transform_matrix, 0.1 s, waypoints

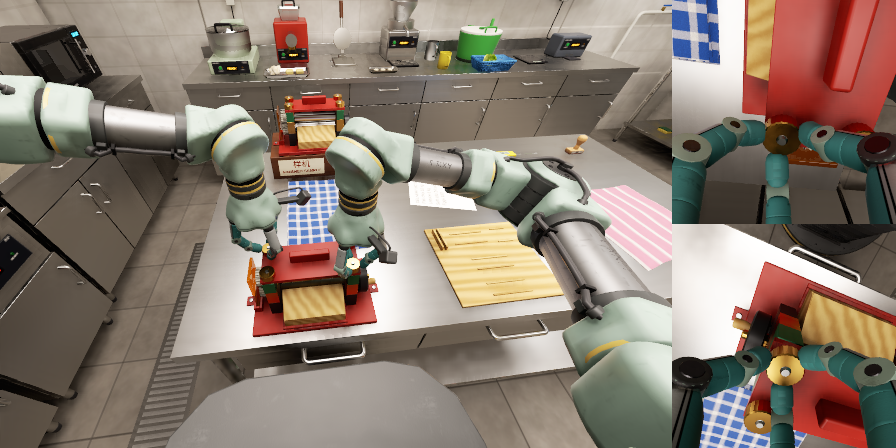R 419 -81 154, 0 0 -100, 15 99 0, 22, tips 0 -19 146, 18 10 146, -16 8 145. L 476 93 154, -1 0 -100, -80 -60 1, 22, tips 0 20 146, 19 -12 146, -8 -11 143. Base. Head -7 45. Camera 106 -8 576, 70 -9 -70, -12 -99 0
right matrix: -0.989 0.147 0.000 0.419 0.147 0.989 -0.002 -0.081 0.000 -0.002 -1.000 0.154; gripper: 0.022; thumb: 0.000 -0.019 0.146; index: 0.018 0.010 0.146; middle: -0.016 0.008 0.145
left matrix: 0.602 -0.798 -0.008 0.476 -0.799 -0.602 0.000 0.093 -0.005 0.006 -1.000 0.154; gripper: 0.022; thumb: 0.000 0.020 0.146; index: 0.019 -0.012 0.146; middle: -0.008 -0.011 0.143
base: 0.000 0.000 0.000
head: -0.121 0.778

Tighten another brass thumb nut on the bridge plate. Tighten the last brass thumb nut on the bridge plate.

right matrix: -0.989 0.147 0.000 0.419 0.147 0.989 0.001 -0.080 0.000 0.001 -1.000 0.153; gripper: 0.009; thumb: 0.000 -0.018 0.145; index: 0.014 0.010 0.145; middle: -0.014 0.007 0.144
left matrix: 0.608 -0.794 -0.006 0.477 -0.794 -0.608 -0.004 0.087 0.000 0.008 -1.000 0.153; gripper: 0.014; thumb: 0.000 0.019 0.146; index: 0.018 -0.009 0.145; middle: -0.008 -0.010 0.143
head: -0.111 0.778
